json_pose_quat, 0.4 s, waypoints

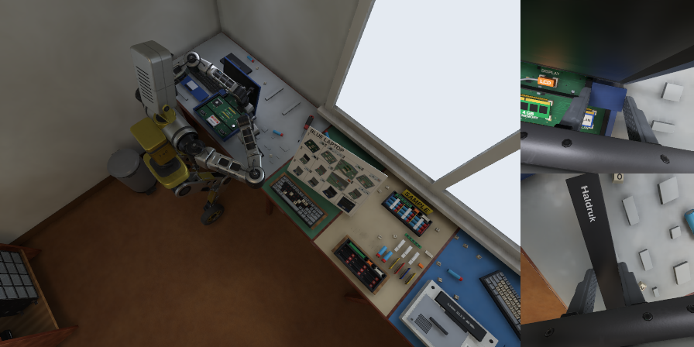R 342 -250 84, 14 -2 -99, 98 -16 14, 31. L 466 -74 64, 21 1 -98, 1 -100 0, 46. Base. Camera -80 -847 1268, 26 32 -91, 75 -66 -2
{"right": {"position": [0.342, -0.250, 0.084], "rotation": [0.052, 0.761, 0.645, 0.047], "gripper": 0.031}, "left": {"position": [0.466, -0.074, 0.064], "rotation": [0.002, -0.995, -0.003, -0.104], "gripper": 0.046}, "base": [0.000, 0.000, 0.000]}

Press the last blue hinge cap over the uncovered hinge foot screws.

{"right": {"position": [0.343, -0.250, 0.085], "gripper": 0.000}, "left": {"position": [0.466, -0.073, 0.057], "rotation": [0.001, -0.994, -0.003, -0.105], "gripper": 0.036}}
